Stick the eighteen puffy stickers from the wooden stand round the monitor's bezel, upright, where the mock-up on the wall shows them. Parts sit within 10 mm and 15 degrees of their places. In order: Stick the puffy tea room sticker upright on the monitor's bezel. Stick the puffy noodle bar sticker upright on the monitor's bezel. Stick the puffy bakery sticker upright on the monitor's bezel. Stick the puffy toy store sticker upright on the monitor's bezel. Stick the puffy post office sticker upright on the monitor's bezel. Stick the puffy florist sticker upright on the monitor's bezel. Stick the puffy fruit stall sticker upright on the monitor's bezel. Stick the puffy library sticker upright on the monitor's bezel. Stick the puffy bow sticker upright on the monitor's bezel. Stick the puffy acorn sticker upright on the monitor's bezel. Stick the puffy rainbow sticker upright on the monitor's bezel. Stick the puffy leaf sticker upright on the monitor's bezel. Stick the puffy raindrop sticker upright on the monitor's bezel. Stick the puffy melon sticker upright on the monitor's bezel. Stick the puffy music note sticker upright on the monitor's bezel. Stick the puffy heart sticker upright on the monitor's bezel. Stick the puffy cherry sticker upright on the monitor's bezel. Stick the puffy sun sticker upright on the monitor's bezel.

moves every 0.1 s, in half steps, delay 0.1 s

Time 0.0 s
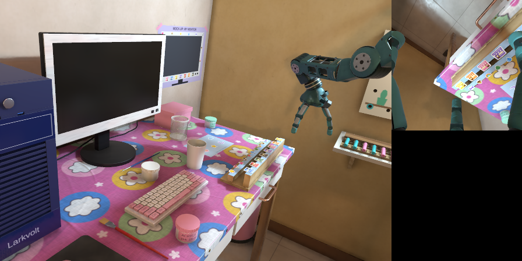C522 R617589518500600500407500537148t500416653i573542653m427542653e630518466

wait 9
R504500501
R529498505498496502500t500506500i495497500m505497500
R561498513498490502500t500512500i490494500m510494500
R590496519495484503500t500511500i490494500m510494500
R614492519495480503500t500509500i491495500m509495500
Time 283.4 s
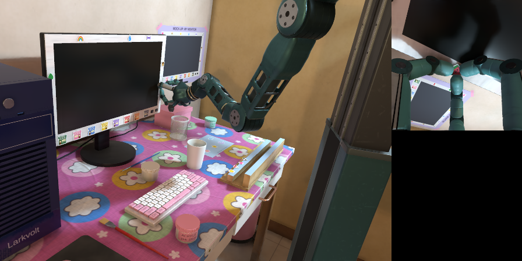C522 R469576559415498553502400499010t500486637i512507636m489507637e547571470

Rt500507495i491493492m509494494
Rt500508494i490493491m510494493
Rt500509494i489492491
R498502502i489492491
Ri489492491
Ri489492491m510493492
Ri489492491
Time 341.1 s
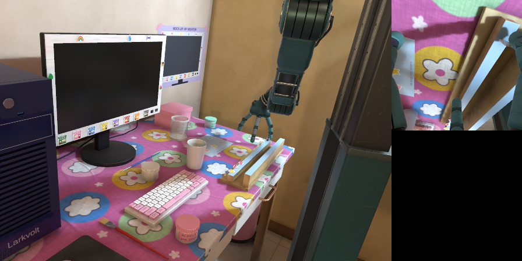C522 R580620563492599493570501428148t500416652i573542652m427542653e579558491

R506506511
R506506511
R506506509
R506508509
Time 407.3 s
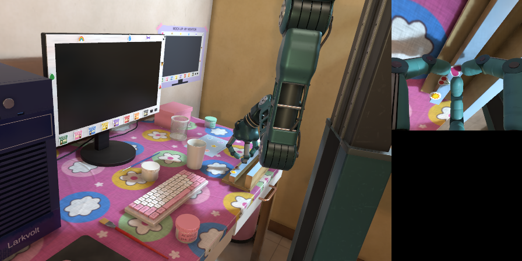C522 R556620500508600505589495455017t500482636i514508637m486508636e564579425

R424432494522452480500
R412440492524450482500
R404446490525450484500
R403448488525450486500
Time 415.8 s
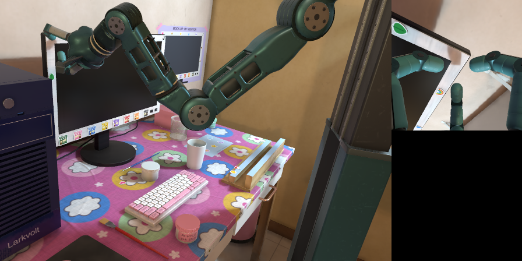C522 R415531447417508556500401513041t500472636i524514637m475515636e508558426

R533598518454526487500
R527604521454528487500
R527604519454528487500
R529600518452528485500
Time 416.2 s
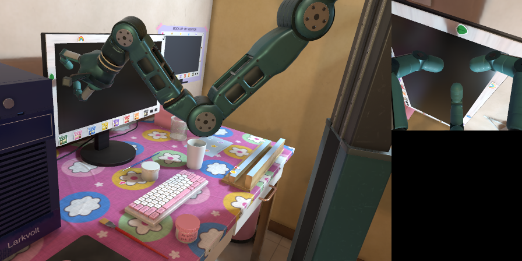C522 R423553451431535563498412547040t500472636i524514637m475515636e512561430

R529598518452528483500
R531596518453528481500
R533596518453528481500
R535592519453530479500
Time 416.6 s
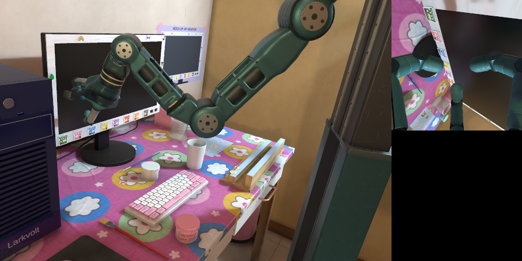C522 R431575454451565558501434575040t500472636i524514637m475515636e514564436

R537588517453530479500
R539586518451530479500
R541584518451530479500
R544578516453530479500
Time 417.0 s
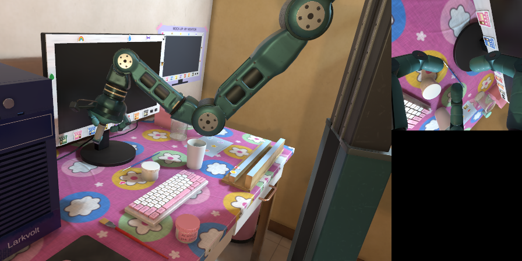C522 R440595457475589539513464592040t500472636i524514637m475515636e517565444

R542572516457530480500
R538562513461526482500
R533552510468522486500
R527540509476518489500
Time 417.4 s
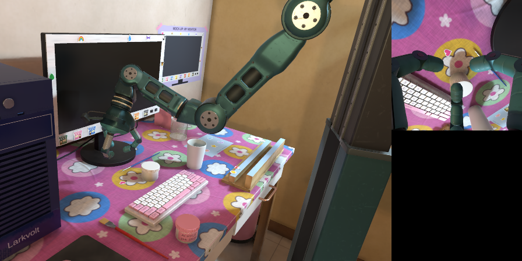C522 R449611460494599512529491595040t500472636i524514637m475515636e520566451

R521528506481514490500
R512514502489508496500
R504504501496502499500
hold
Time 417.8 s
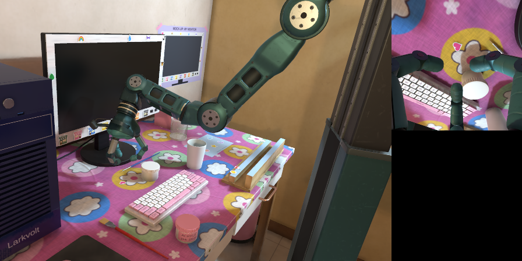C522 R453616460500600500537500593040t500472636i524514637m475515636e521566453

hold
R493510495500512498500t500504500i498499500m502499500
R488524490500522498500t500507500i496497500m504498500
R493546495500516500500m504498500
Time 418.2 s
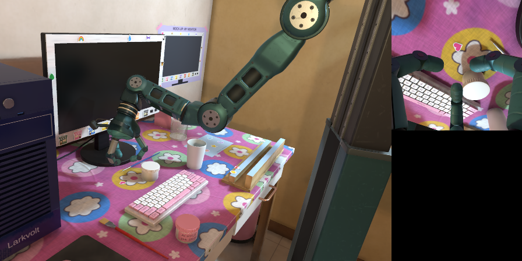C522 R452617460501600500543500590038t500474636i523514637m476514636e521566453

R501564504i496497500m504498500
R506560511t500502500i496498500m504498500
R506546509t500499499i497498498m503498498
R505526505502498502500t500506496i489494493m511494494
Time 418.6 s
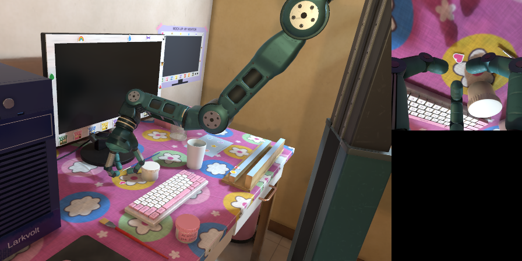C522 R453629461501600500547500588027t500479636i518511637m480511636e522567453

Rt500499500i498499500m501499500
Rt500505498i493496497m507496497
Rt500498502i505503503m496502503
R500502500t500499502
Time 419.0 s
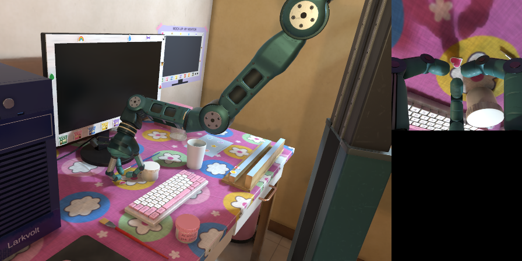C522 R453632461500600501546499589015t500482634i512507633m487508633e522567453

R500510500i505503503
R500518500
R500514498
R500506498
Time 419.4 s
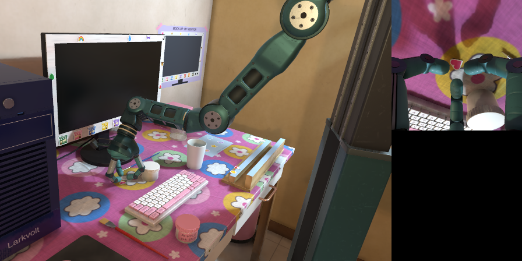C522 R453634461500600501546499589023t500480637i517510636m483510636e522567453

hold
R500500500
hold
R500508502
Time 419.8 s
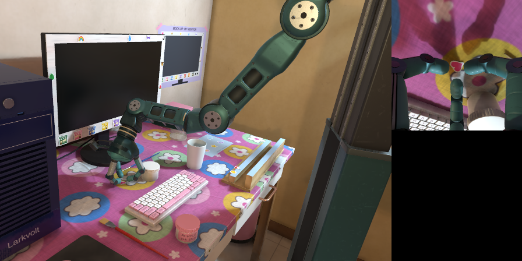C522 R453634461500600501546499589024t500480637i517510636m482510636e522567453

R500516502
R498516502
R498510500
R500504500
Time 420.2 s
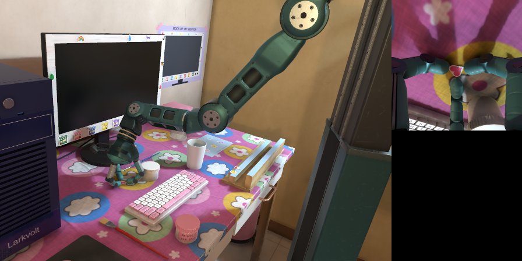C522 R453637461500600500546499589024t500480636i517510636m482510636e521566453

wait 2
R500502500
hold
R500496500
R500494500
hold
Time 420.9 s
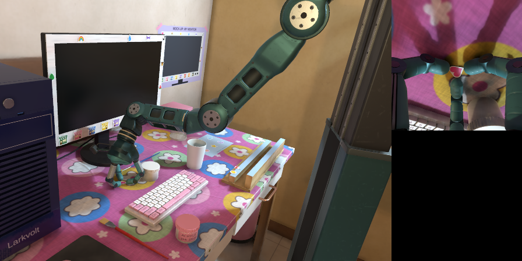C522 R453637461500600501546500589024t500480636i517510636m482510636e522567453

R498502500
hold
hold
R500500500
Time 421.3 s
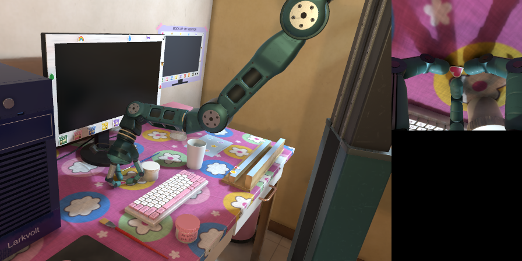C522 R453637461500600501546499589024t500480636i517510636m482510636e521566453

hold
Rt500503500i498499500m502499500
Rt500505500i496498500m504498500
Rt500505500i496498500
Rt500504500i496498500m504498500
Rt500500499i499499499m501500499
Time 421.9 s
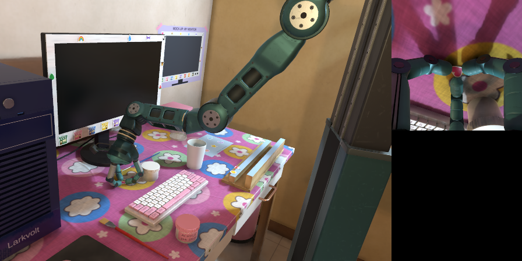C522 R453637461500600501546499589017t500484637i515508637m485509637e521566453

Rt500501498i497498497m503498498
hold
hold
R500496500
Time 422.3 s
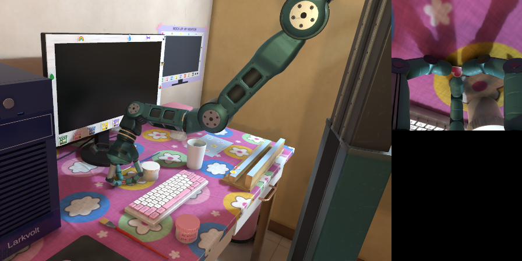C522 R453637461500600501546499589017t500484636i515508636m485509636e521566453

R498490498
R493474493509494498500
R488458488519484495500
R480446486530474493500
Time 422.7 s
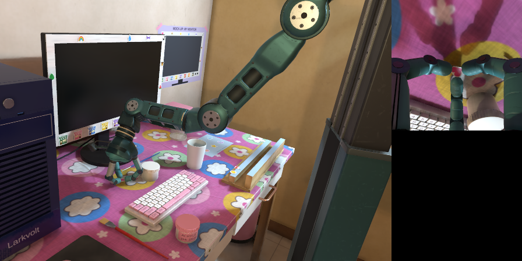C522 R451632460501600507541493591017t500484636i515508636m485509636e520566451

R478440486540466491500
R477440492544462492500
R476444498546458492500
R478446500547456490500
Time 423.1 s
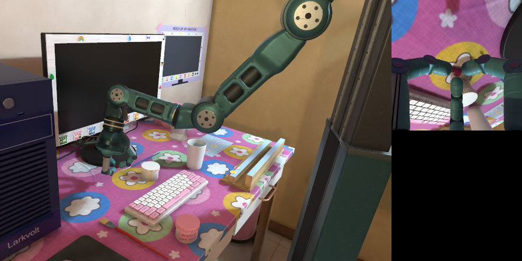C522 R447619459500592539514462591017t500484636i515508636m485509636e514563444

R478448500547456490500
R478448500549458489500
R476448500549458489500
R477448502547458488500
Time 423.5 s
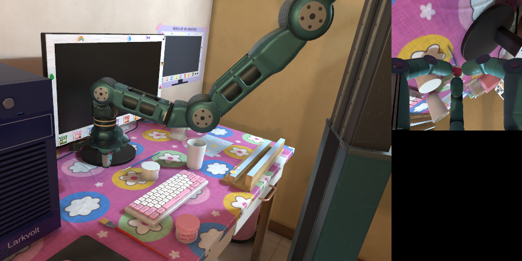C522 R441607460489573567482432571017t500484636i515508636m485509636e510560435

R477448502547458488500
R477446502547458486500
R478444500547460486500
R478442498548460484500
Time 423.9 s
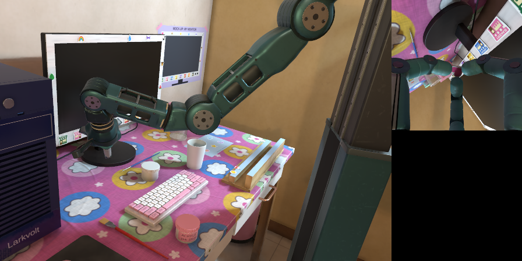C522 R435594461471548583457416534017t500484636i515508636m485509636e509560429

R478440498548460482500
R478436496548462481500
R479434492549466479500
R480430488549468477500
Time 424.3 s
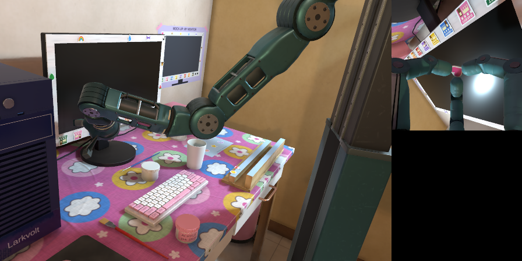C522 R430580460452524584441420489017t500484636i515508636m485509636e511560424

R480426486548468474500
R481424484548472472500
R481422484548476470500
R481420480549476468500
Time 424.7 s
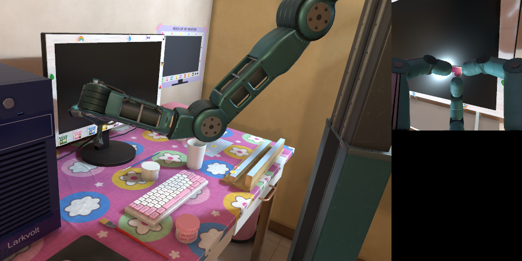C522 R425563456437507577433445450017t500484636i515508636m485509636e512560421

R481420480549478468500
R482420478549480468500
R480418476549482468500
R478420476549482466500
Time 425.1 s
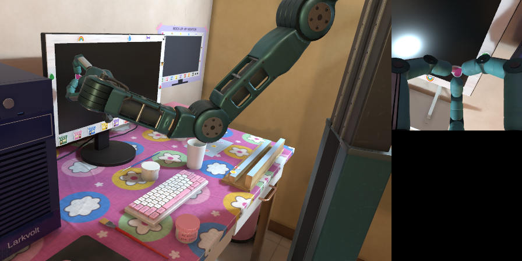C522 R421545451426498567434484427017t500484636i515508636m485509636e512560420

R476424477549484466500
R472432485547486468500
R469442494544488470500
R464458508540488473500t500501500i498498499m503498497
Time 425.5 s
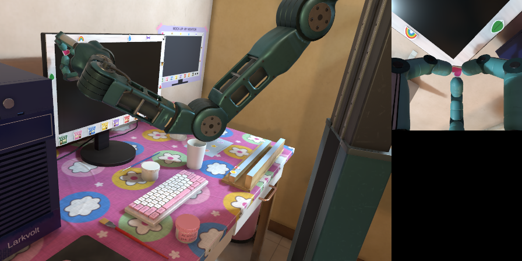C522 R414529447418496557444527422017t500484636i515508636m485509636e511559420

R461472515531490477500
R462484517522492482500
R468492517517494487500
R484498509509496494500
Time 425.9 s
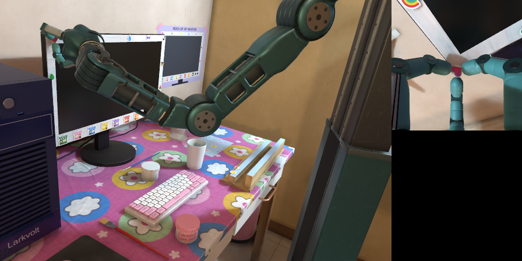C522 R406525450414498552454549426017t500483637i515508637m486508635e508557423

hold
Rm501499500
R500500500
hold
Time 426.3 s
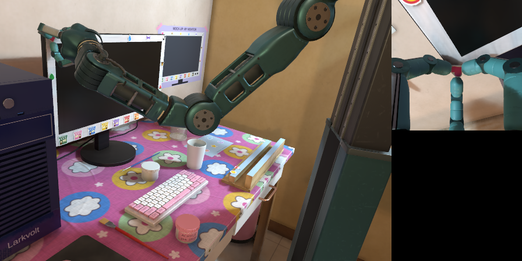C522 R406525451414498551455550426017t500483637i514508637m486508635e508557423

R495502503
R491502506
hold
hold
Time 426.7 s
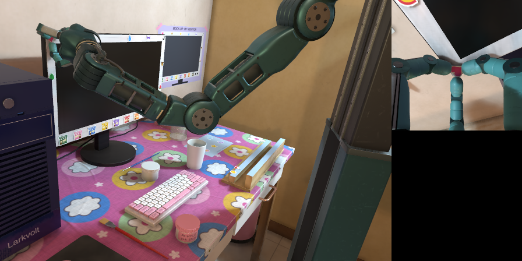C522 R404525451414498551455550426017t500483637i514508637m486508636e507557423

hold
Rt500504498i496496497m503497498
Rt500505496i493495495m506496496
Ri493495495m506496496
Rt500506496i493495495m506496496
R495500503i493495495m506496496
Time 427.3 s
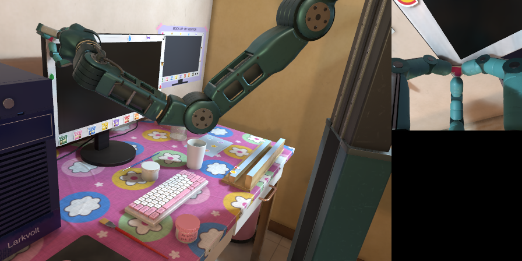C522 R405525451414498551455550426017t500483637i514508637m486508636e507557423

R493500505i493494494m506496496
Ri492494494m507495496
Rt500507495i491493493m508495495
Rt500508495i490493493m508494495
Ri490493493m508494495
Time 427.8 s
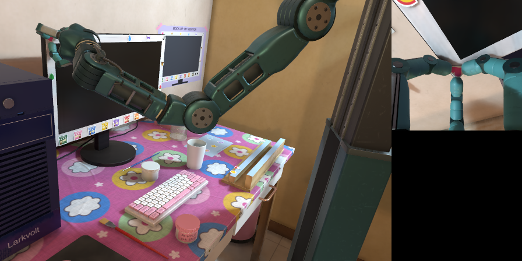C522 R404525451414498551455550426017t500483637i514508636m486508635e507556423

Ri490493493m508494495
R493500505i490493493m508494495
R491500504i490493493m508494495
Ri490493493m508494495
R495500505i490492492m508494494
Ri490492492m508494494
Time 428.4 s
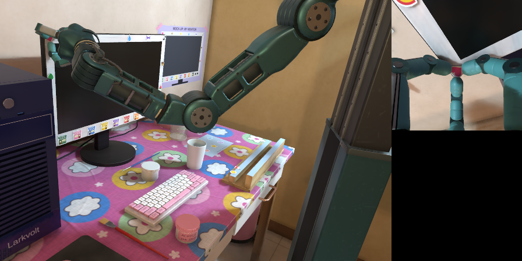C522 R404525452414498551455550426017t500483637i514508636m486508636e506556424

Ri490492492m508494494
Ri490492493m508494495
R495500505i490492493m508494495
R493500507i490492492m508494494
Ri490492492m508494494
Ri491492492m508494494
Ri491492493m508494495
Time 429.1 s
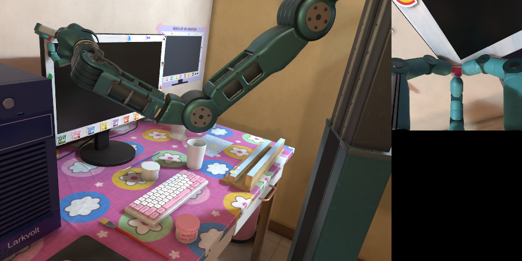C522 R403525452414498551455550426017t500483637i514508636m486508636e506556424

Ri491492493m508494495
Rt500506496i493494495m506495496
Rt500502499i497498499m502498499
R495500503t500499500i501500500m499500500
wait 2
R498500502
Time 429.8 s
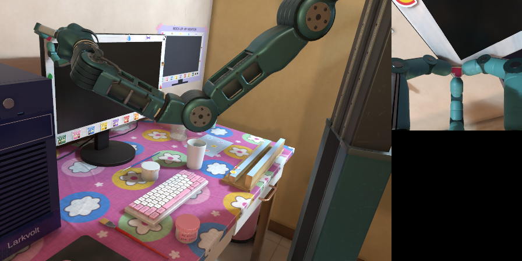C522 R403525452414498551455550426017t500483636i515509636m485509636e506555424

R500500502t500498501
Ri501501501
hold
Rt500498501
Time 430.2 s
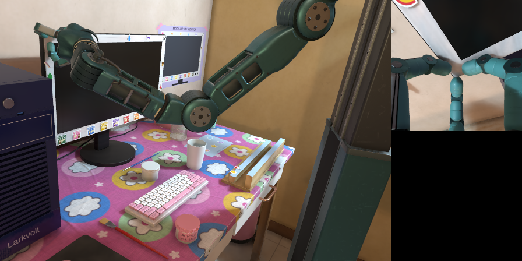C522 R403525452414498551455550426018t500482636i515509636m485509636e506556424

hold
hold
Rt500499501
Rt500502501i498499500m502499501
Rt500505500i496498500m504498500
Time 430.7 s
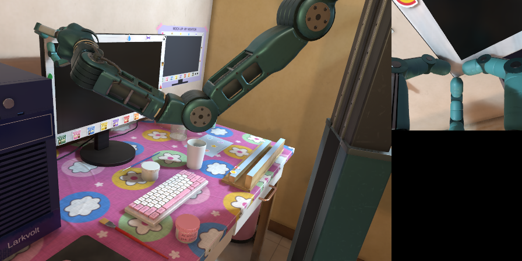C522 R403525452414498551455550426018t500482636i515509636m485509636e506556424

Rm504498500
Rt500504500i496498500m504498500
Rt500504500i496498500m504498500
R498500500i496498500m504498500
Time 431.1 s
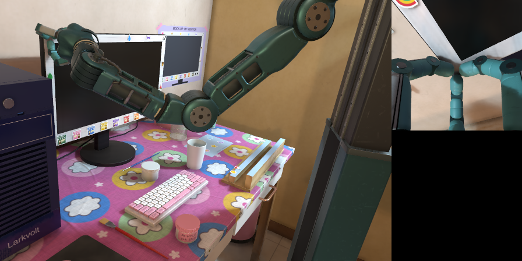C522 R403525452414498551455550426007t500488636i510506636m490506636e506556424

Rt500504500i496498500m504498500
Rt500504500i496498500m504498500
Rt500504500i496498500m504498500
Rt500502500i498499500m502499500
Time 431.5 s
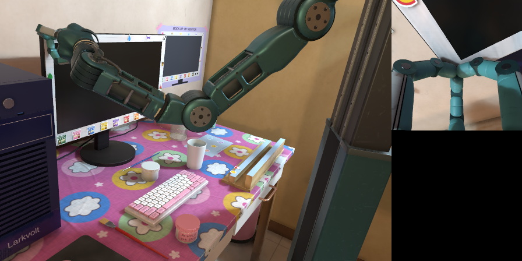C522 R403525452414498551455550426000t500492637i507504637m493504637e506556424

Rt500502498i496498497m504498497
Rt500503498
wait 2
R502500500
R509502496
R530504481499500494500
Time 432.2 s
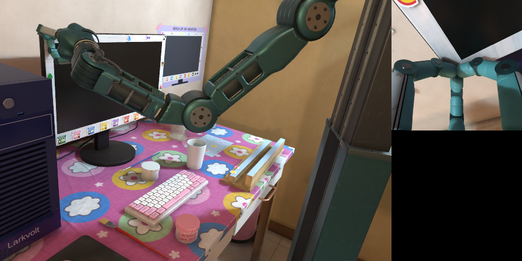C522 R404525452414498551455550426000t500492637i507504637m493504637e507556423

R549510468501500486500
R550530462502494470500
R540554463500488455500
R524572470502482445500
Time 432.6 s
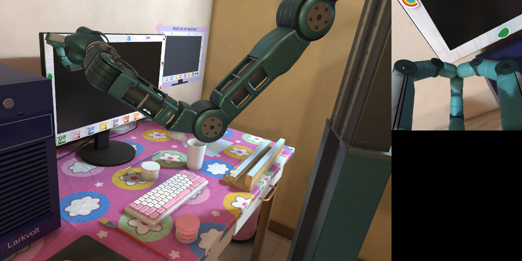C522 R414533444413517547470558424000t500492637i507504637m493504637e514562421

R512582480505478442500
R509582485509472443500
R513580486511468443500
R519580483512464447500
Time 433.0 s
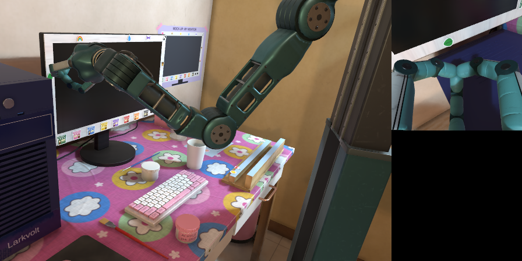C522 R416551439420551532513566426000t500492637i507504637m493504637e520566424

R526580478513460450500
R532576471517458452500
R535574466518456457500
R536570460519456461500
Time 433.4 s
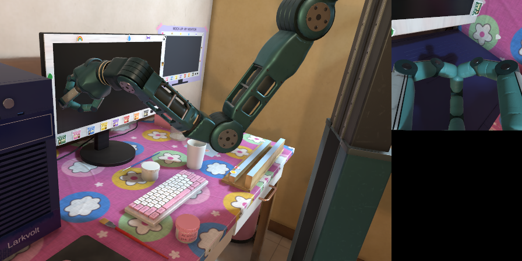C522 R423569433435574517556562445000t500492637i507504637m493504637e526570427

R535562456518456467500
R523552453516460470500
R508544455515468476500
R499532463512476482500
